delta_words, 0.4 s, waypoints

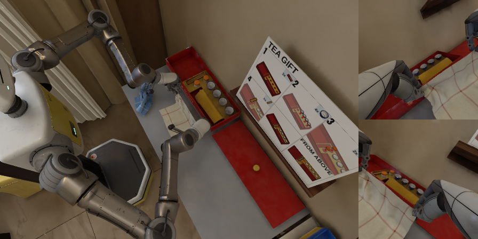R 42 1035 402, 5 97 26, 76 -20 62, 0, tips 17 43 134, 20 55 135, 7 49 67, -11 46 61. L -73 1037 607, 24 97 -10, -93 19 -32, 0, tips 17 -42 135, 19 -56 136, 7 -48 67, -11 -46 60. Base. Camera 1169, -6 92 39, 100 6 0

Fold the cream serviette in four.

R right 18 down 22 away 10 tipaway 2 cw 2 tipright 2t503521491i502481491m500498502r500500500 L right 18 down 20 away 10 tipaway 1 ccw 2 tipright 3t502477491i503523490m500500500r500500500 B500500500
